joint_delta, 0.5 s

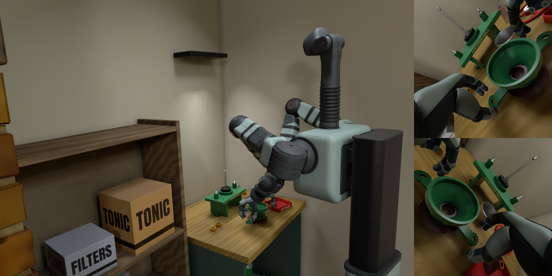R joints 117 6 22 127 16 43 -12, 418 -102 48, -1 0 -100, 96 29 -1, 55, tips 13 6 104, 20 74 106, 5 73 105, -8 34 55. L joints 108 -13 44 125 70 33 56, 383 59 49, 1 2 -100, -99 -16 -1, 36, tips 13 -15 104, 20 -64 105, 5 -63 105, -8 -34 56. Torso joints 760. Base. Camera -462 957 639, 76 -62 -18, -64 -77 -5

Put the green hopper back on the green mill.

R463494492474485514486481t500511500i500490500m500491500r500500499 L470487479476494518500499t500500500i500500500m500501500r500500500 B500500500
